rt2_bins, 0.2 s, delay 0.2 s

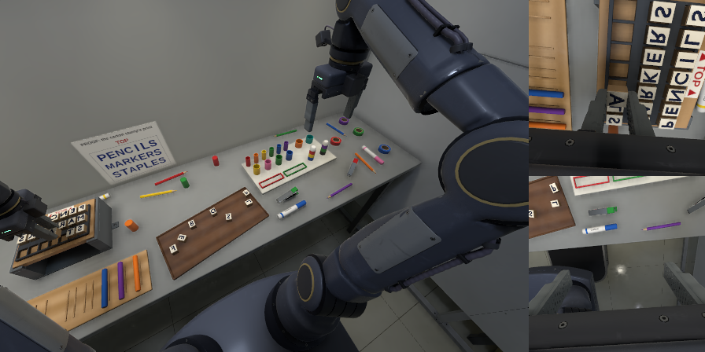R 336 -364 377, 0 0 -100, 0 -100 0, 110. L 519 377 138, 0 0 -100, 100 1 0, 23. Base. Camera 41 -36 647, 58 -30 -76, -46 -89 0

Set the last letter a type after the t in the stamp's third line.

0 128 128 128 128 128 128 0 128 128 125 128 128 128 255 128 128 128
